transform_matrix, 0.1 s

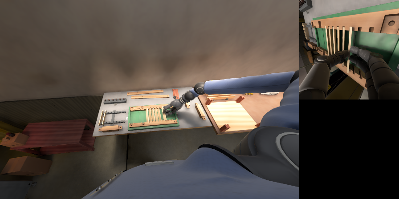R 562 -292 59, 9 63 -77, -13 -76 -63, 0, tips 0 -12 176, 15 11 178, -15 11 178. Base. Head -15 50. Camera 129 -30 836, 61 -16 -77, -26 -97 0
matrix: 0.987 -0.131 0.089 0.562 -0.158 -0.763 0.627 -0.292 -0.015 -0.633 -0.774 0.059; gripper: 0.000; thumb: 0.000 -0.012 0.176; index: 0.015 0.011 0.178; middle: -0.015 0.011 0.178
base: 0.000 0.000 0.000
head: -0.264 0.881

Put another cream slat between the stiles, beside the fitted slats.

matrix: 0.986 -0.133 0.100 0.562 -0.166 -0.762 0.625 -0.288 -0.007 -0.633 -0.774 0.055; thumb: 0.000 0.012 0.164; index: 0.015 -0.007 0.169; middle: -0.015 -0.007 0.170
